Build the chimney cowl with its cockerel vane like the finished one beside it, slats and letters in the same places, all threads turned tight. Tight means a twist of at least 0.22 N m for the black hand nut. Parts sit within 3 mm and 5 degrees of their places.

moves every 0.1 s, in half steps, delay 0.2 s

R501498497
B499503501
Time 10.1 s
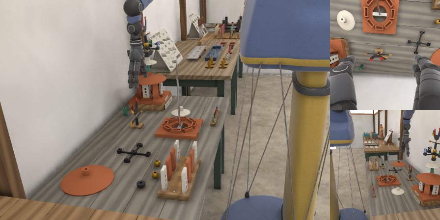C522 R457619660500600499474499403152t500408677i515590678m485590678e503492748

B495511502
B489523504
B484534506
B479544509
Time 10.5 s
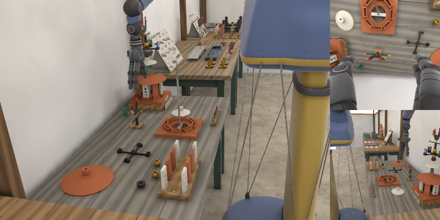C522 R457620657500600499474499403152t500408677i515590678m485590678e503492746

B476551510
B473557511
B472560512
B471560512
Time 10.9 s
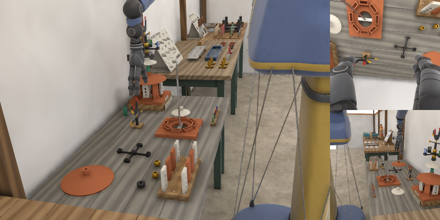C522 R460619630500600499477499403152t500408677i515590678m485590678e503492724

B473558511
B475553511
B478546510
B482538508
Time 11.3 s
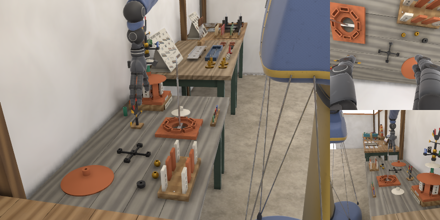C522 R465619595500600499481499402152t500408677i515590678m485590678e505492687

B487528505
B493516503
hold
R502498504
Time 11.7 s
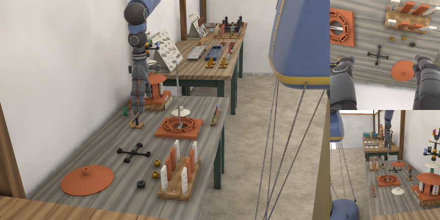C522 R467619579500600500482500402152t500408677i515590678m485590678e506492673

hold
hold
hold
hold
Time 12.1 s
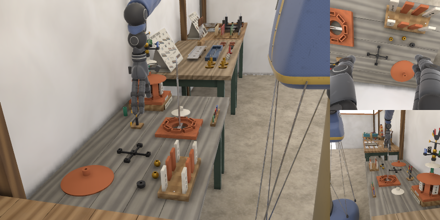C522 R467620580500600499482499402152t500408677i515590678m485590678e506492671

hold
hold
hold
hold
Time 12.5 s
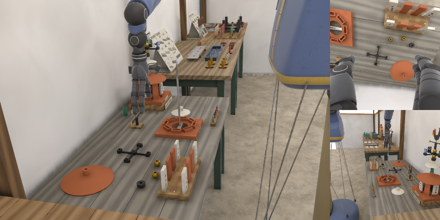C522 R467619579500600499482499402152t500408677i515590678m485590678e506492671

R513502507500496500500t500503500i500497500m500497500
R525508521500490500500t500512500i500489500m500489500
R546520544500480500500i500488500m500488500
R561528560500472500500t500510499i500489499m500489499
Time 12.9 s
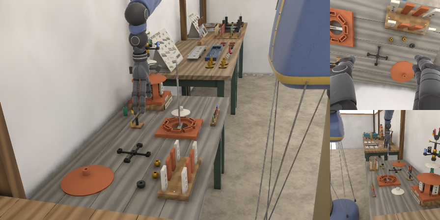C522 R469620580500600499484499401152t500410677i515588678m485588678e506492672

R572534573498468501500t500508499i500490499m500490499e547514572
R576536575498468501500t500507500i500489500m500489500e553514578
R580536578499466498500t500506500i500488500m500488500e555520575
R579536576499466498500t500506500i500488500m500488500e558516576
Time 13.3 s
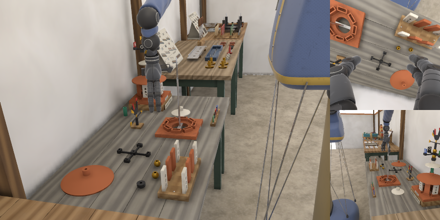C522 R481627594499600498505499400125t500425676i515572678m485572678e513495684

R579540576499466498500t500507500i500488500m500488500
R576534575500466500500t500508500i500488500m500488500
R579538576500466500500t500509500i500488500m500488500
R577536577500466500500t500509500i500488500m500488500
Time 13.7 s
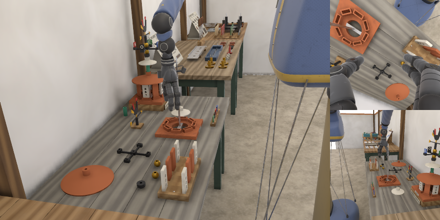C522 R497635610500600498529498404102t500433677i515557678m485557678e526497700

R577536577499466498500t500509500i500488500m500488500e578520565
R577538577499466498500t500509500i500488500m500488500e581516563
R576536575500466500500t500509500i500488500m500488500
R579536576500466500500t500511500i500488500m500488500
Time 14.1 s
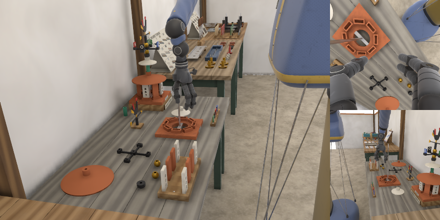C522 R513643627501600497553497415076t500444677i515543678m485543678e541502715

R577538577501464497500t500512500i500488500m500488500
R575538578501464497500t500512500i500488500m500488500e597520555
R573538574500466500500t500512500i500495500m500495500
R572538573500466500500t500512500i500495500m500495500e623540553
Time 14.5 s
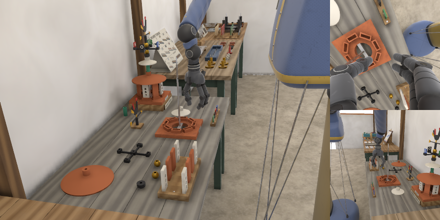C522 R529652644502600497573497431049t500457677i515528678m485528678e560507728

R571542571500464500500t500512500e637560550
R569544570500464500500t500503499i500497499m500497499e630550540
R561546563500464500500t500502500i500499500m500499500e603536524
R549548549500464500500t500504499i500498499m500498499e585538516
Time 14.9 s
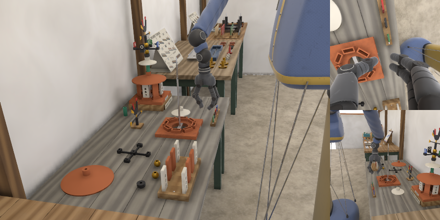C522 R544661660503600497588496452028t500472677i515522678m485522678e585515739

R533546532502472499500t500516496i500490497m500490497e557538510
R517536516502484499500t500501500i500500501m500500501e526530502
R505520504500494500500t500502500i500498500m500498500e513518500
Rt500496502i500505501m500505501e509506500
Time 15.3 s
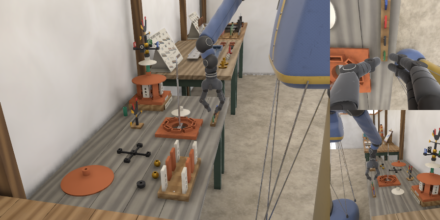C522 R553671669504600498596496473014t500480674i515517676m485517676e602523742

hold
R501496497i500503501m500503501
hold
hold
